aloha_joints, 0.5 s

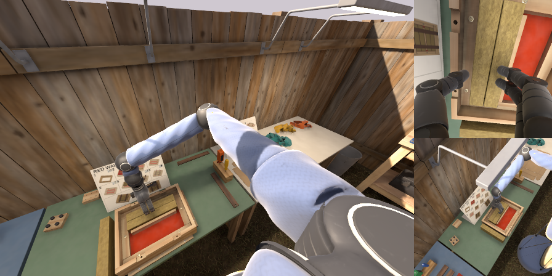R joints 84 12 -111 95 -69 -9 -12, 678 69 118, 0 -1 -100, -100 -8 0, 58, tips 0 -41 176, 15 39 178, -15 39 178. Torso joints 905. Base. Camera 136 -46 936, 71 -38 -60, -47 -88 0
[1.463, 0.210, -1.934, 1.666, -1.206, -0.148, -0.205, 0.38, 0.000, -0.041, 0.176, 0.015, 0.039, 0.178, -0.015, 0.039, 0.178, 0.905, 0.000, 0.000, 0.000]

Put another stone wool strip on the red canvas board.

[1.529, -0.001, -1.980, 1.595, -1.223, -0.037, -0.654, 0.38, 0.000, -0.041, 0.176, 0.015, 0.040, 0.178, -0.015, 0.040, 0.178, 0.904, 0.000, 0.000, -0.001]
